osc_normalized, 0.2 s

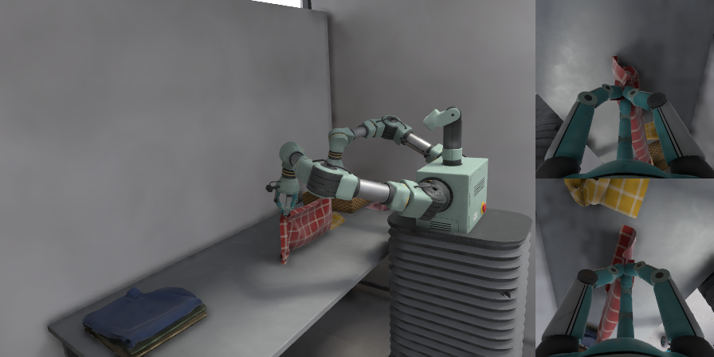R 545 1 1008, 24 0 -97, -94 24 -23, 1, tips 0 -9 146, 8 2 145, -6 6 146. L 537 345 1008, 24 0 -97, 93 28 23, 3, tips 0 5 147, 8 -7 146, -11 -6 143. Base. Camera -368 1459 1492, 64 -73 -24, -76 -64 -8

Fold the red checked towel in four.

[-0.104, -0.002, -0.088, 0.003, 0.044, 0.002, 0.38, 0.000, 0.000, 0.000, 0.000, 0.000, 0.000, 0.000, 0.000, 0.000, -0.105, -0.004, -0.087, 0.005, 0.044, 0.007, 0.41, 0.000, 0.000, 0.000, 0.000, 0.000, 0.000, 0.000, 0.000, 0.000, 0.000, 0.000, 0.000]
